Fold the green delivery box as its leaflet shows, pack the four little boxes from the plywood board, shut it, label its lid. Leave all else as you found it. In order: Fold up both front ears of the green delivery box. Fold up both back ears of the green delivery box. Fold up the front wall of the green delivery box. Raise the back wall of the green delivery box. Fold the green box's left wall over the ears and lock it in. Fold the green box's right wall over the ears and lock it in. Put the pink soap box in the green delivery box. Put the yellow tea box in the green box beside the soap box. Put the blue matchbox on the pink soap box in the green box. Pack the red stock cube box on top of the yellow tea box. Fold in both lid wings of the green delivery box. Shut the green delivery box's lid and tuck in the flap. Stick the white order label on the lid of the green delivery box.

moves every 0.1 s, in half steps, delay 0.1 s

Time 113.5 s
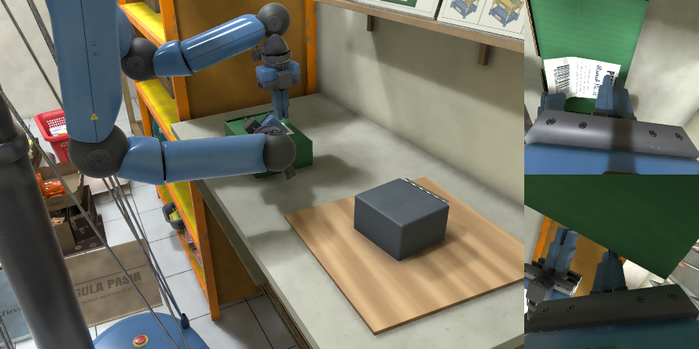C529 R490611506479519596427562472000e427582427 L508613518504600502593496536005e427569518

L505534491
L501526498
L498514499
hold
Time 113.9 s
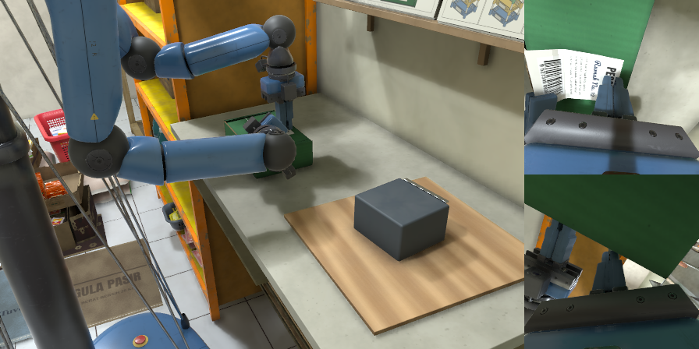C529 R490610506480519596427562472000e428582427 L509617517503600501593497536005e428568517

R500500500499500502500
hold
hold
R499500502500500500513
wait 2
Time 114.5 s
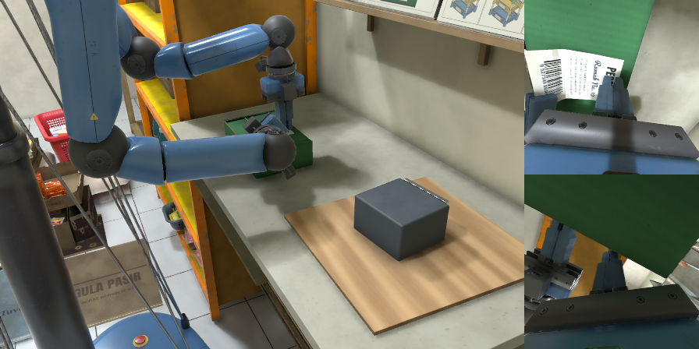C529 R490610506480519596426562472000e427582427 L509617517503600502593497536005e428568517

hold
R500500500
hold
R502500499
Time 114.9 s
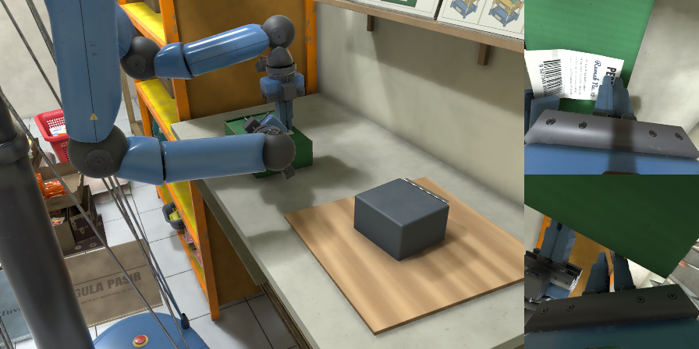C529 R490610506480519596426562472013e427582427 L509617517503600502593497536005e428568517

R505498489
R508494473
R511486455 L498508501
R515478442
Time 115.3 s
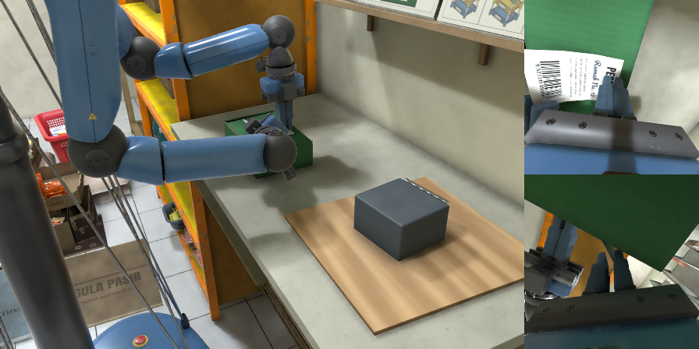C529 R491609502480519596426562472013e427582428 L509617517503600502593497536005e428568517

R533478437 L498498501
R554482439 L494488498
R566484438 L478486491
R567486436500500500540 L459498484
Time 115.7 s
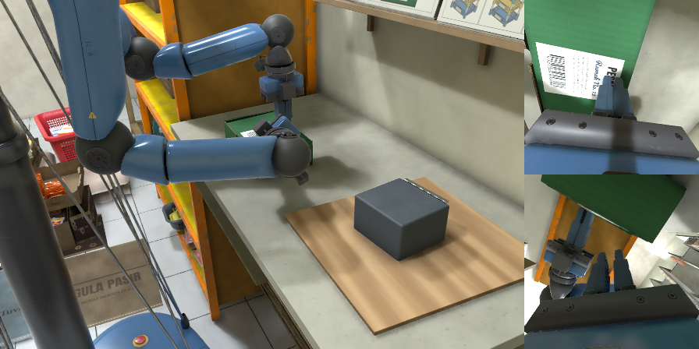C529 R500605488480519596426562472013e434583431 L508616517503600501593497536005e426570517

R565484436500500500540 L466512488
R559484440500500500540 L483520495
R539490461498498499540 L494516498
R517498486498498499540 L498508499
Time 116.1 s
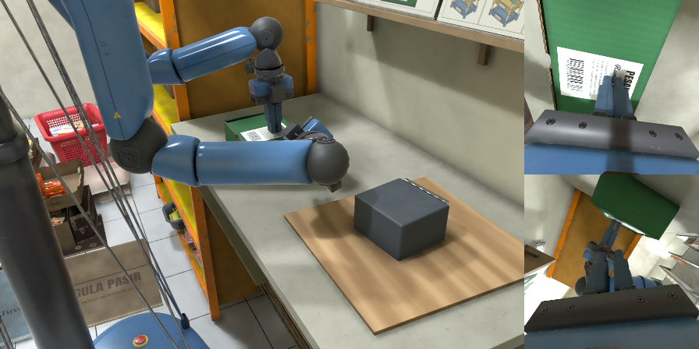C529 R513602475480519596426562473019e447583431 L502618514503600502593496536005e422572517

R504500501500500500540 L498498499
R499500502500500500540 L492486498
R498500499500500500540 L476486491
R498498499500500500540 L459498484
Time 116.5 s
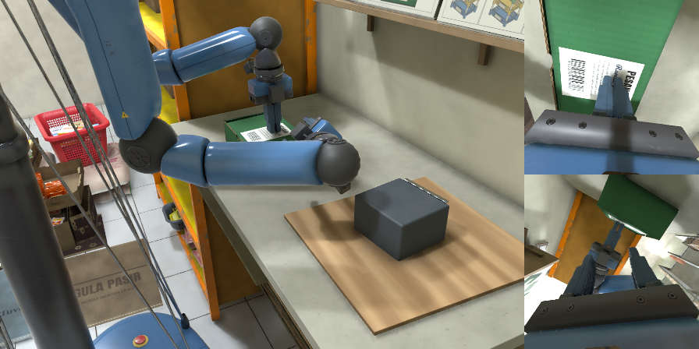C529 R514602474479519596426561472053e447583430 L501616514503600501593497536005e420573516

R498498499500500500539 L467512486
L483520493
L496516499
L499508502
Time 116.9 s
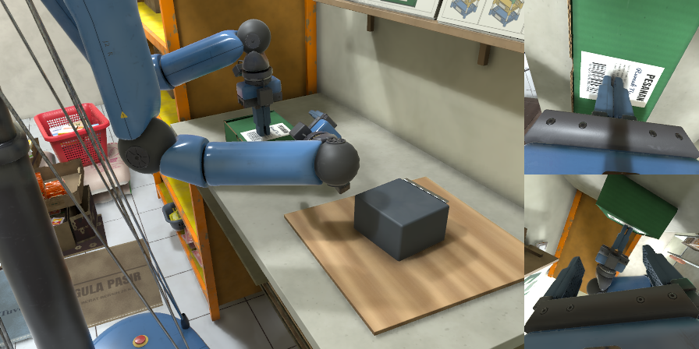C529 R513602474479519596426562472093e447583430 L495618512503600502593496536005e415575516

L498498499
L494486498
L477486493
L458498486
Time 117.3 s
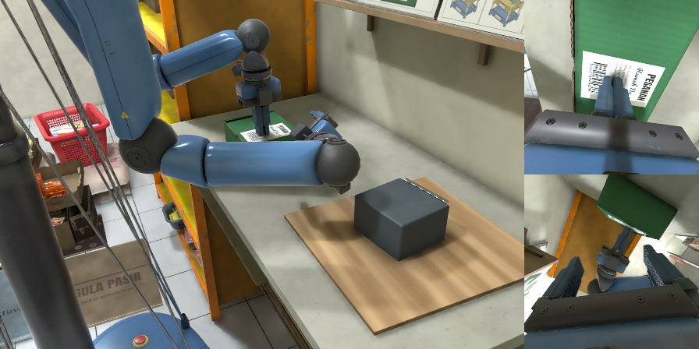C529 R514602474479519596426561472094e447583430 L494616511503600501593497536005e414576516

L464512487
L483520493
hold
hold
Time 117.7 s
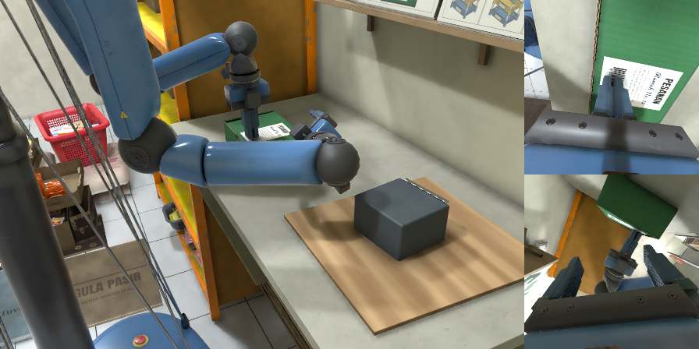C529 R513602474479519596426562472094e447583430 L488618509503600502593496536005e409578515

L500494500
R502500501 L501474504498500499500
L501450532500500487500
L498440562503502476540
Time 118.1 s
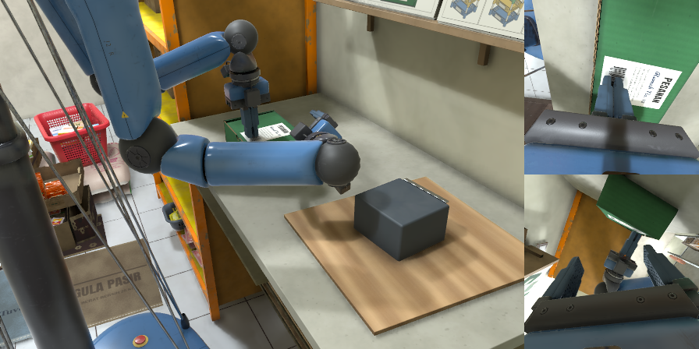C529 R514602474479519596426561472094e447583430 L488614510505600501593495536005e408578516

L497452587504500478540
L502468601506500485540
L505476604506500493540
L505480604504500499540
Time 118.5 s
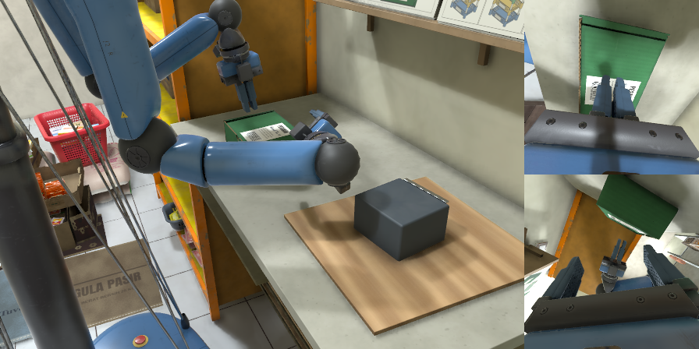C529 R514602474479519596426562472094e447583430 L488605530519598504592481535023e405579521

L505480602504500499540
L503480597504498499540
L500486563502498501540
L498494522502500501531
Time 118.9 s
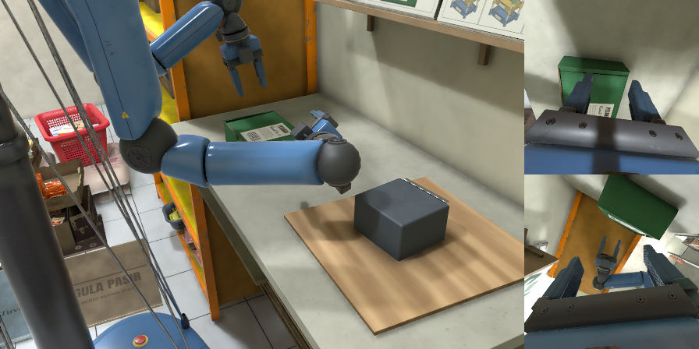C529 R514602474479519596426561472094e447583430 L489600551519598507592480535070e409577528

hold
hold
hold
hold
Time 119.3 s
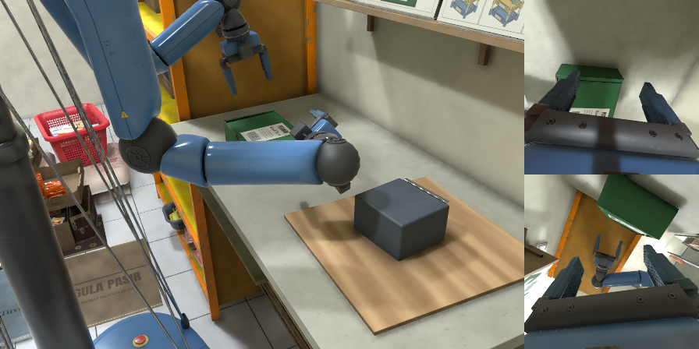C529 R514602474479519596426561472094e447583430 L489600552519598507592480535094e409577527

hold
hold
L500500500
hold
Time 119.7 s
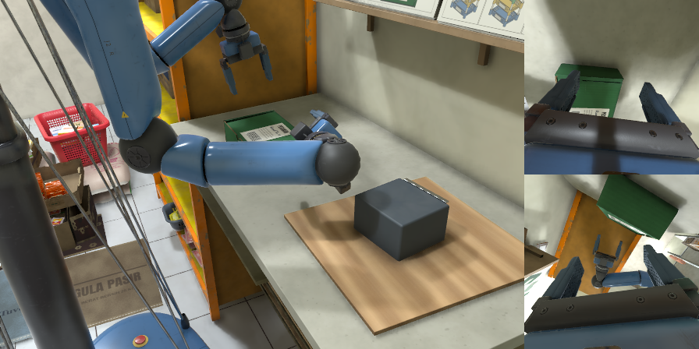C529 R514602474479519596426561472094e447583430 L489600552519598507592480535094e409577527

hold
hold
hold
hold
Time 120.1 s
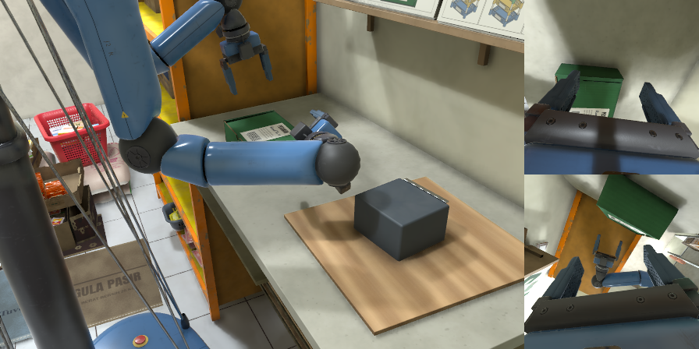C529 R514602474479519596426561472094e447583430 L489600552519598507592480535094e409577527

hold
hold
hold
hold
